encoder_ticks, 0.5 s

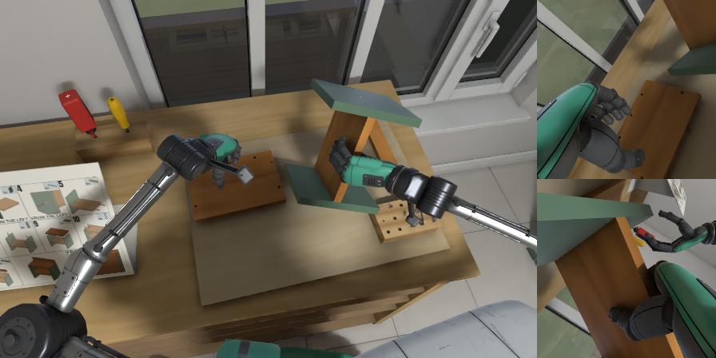R joints 79 42 -82 111 42 -20 -50, 562 48 205, 93 29 -24, -32 94 -12, 8, tips 26 37 122, 19 63 126, 4 57 124, -12 55 120, -27 57 109. L joints 58 79 -43 117 76 -68 22, 487 306 185, -1 0 -100, -97 24 0, 52, tips 15 -13 125, 20 -80 126, 4 -80 125, -13 -80 121, -27 -83 110. Torso joints 278. Base. Camera 77 178 880, 50 4 -87, 10 -100 1
2951,2528,1111,3307,2529,1816,1481,8,26,37,122,19,63,126,4,57,124,-12,55,120,-27,57,109,2712,2949,1558,3375,2912,1276,2295,52,15,-13,125,20,-80,126,4,-80,125,-13,-80,121,-27,-83,110,278,0,0,2048

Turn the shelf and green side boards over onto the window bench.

3177,2519,970,3337,2667,1657,1264,0,14,72,102,20,34,112,5,48,119,-12,53,120,-27,55,109,2710,2952,1558,3378,2913,1278,2297,52,15,-13,125,20,-80,126,4,-80,125,-13,-81,121,-27,-83,110,279,0,0,2048
